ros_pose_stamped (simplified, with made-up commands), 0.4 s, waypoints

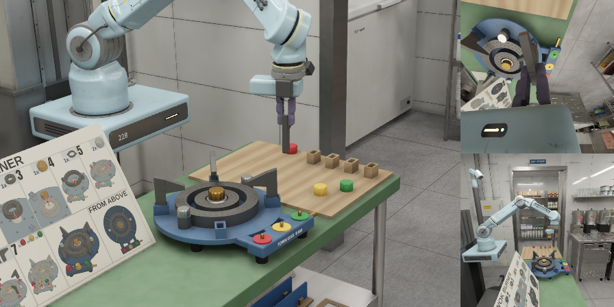R 679 -33 222, 0 0 -100, 93 36 0, 10. Base. Camera 1540 -1277 746, -59 72 -37, 78 62 -4
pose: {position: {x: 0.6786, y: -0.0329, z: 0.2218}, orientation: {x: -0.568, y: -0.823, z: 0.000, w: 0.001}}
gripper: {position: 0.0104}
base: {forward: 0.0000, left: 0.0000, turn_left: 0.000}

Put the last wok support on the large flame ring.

pose: {position: {x: 0.6662, y: -0.1799, z: 0.2106}, orientation: {x: -0.457, y: -0.889, z: 0.003, w: 0.000}}
gripper: {position: 0.0000}
base: {forward: 0.0000, left: 0.0001, turn_left: 0.000}
